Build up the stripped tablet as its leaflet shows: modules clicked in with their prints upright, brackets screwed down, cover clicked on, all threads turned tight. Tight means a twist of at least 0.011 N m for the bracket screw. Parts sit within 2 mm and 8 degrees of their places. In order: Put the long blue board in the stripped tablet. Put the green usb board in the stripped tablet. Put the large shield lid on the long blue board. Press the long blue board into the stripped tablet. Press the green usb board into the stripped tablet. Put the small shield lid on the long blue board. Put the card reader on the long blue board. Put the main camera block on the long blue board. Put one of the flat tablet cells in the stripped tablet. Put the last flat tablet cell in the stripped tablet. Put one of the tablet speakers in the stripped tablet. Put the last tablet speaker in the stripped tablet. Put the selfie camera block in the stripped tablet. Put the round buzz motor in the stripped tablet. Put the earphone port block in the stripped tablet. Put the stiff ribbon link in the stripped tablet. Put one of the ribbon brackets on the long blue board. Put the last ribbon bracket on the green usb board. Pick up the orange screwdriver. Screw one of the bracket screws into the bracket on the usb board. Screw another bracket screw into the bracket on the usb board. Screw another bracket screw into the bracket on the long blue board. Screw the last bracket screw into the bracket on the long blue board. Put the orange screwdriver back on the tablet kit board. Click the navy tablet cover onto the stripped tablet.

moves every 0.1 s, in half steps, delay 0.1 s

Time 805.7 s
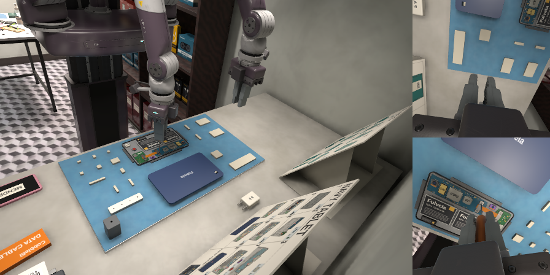C537 R481621401499600501494501400016e452499414 L540590418500600499435501576014e501488458

R494500502499382498500
R494500502500382500500
R494500502498384501500
R496500500499382498500
R496500500500380500500
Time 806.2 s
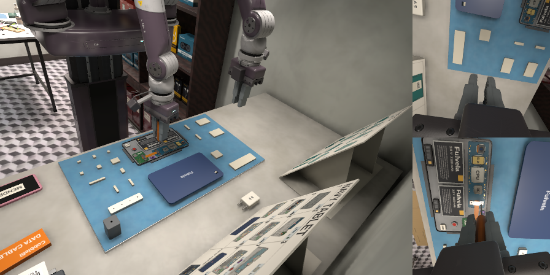C537 R480621402499600500587501450016e452499414 L540590418501600499435501576014e501488458

R494500502500380500500
R494500502500382500500
R494500499499382498500
R496500498499390498500
R496500500500434500500
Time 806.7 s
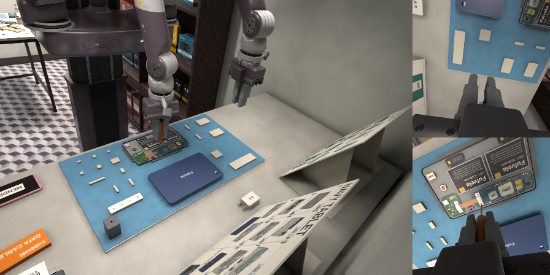C537 R480621402500600500582500558016e452499414 L540590418500600499435501576014e501488458

R496500500502476499500
hold
R496500500500500500500
hold
hold
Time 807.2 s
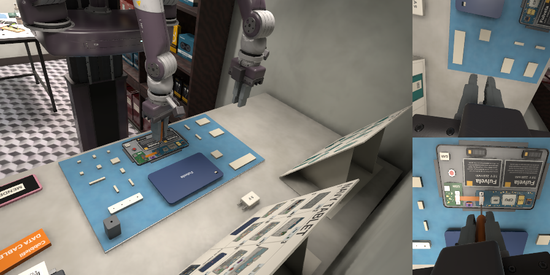C537 R480621402500600501561500580016e452499413 L540590418500600499435501576014e501488458

R497504499
R496508500
R496506500
R497502502500508500500
R498502501500548500500
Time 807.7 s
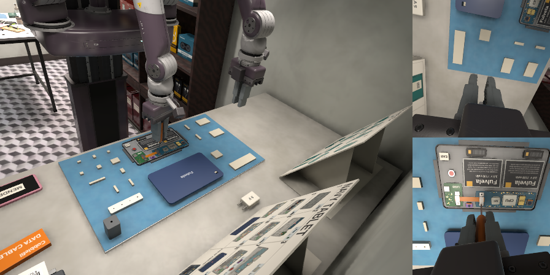C537 R480622402500600501561500579016e452500413 L540590418501600499435501576014e501488458

R498502501500594500500
R498502501500616500500
R497502499500618500500
R497502499500618500500
R497502499500618500500
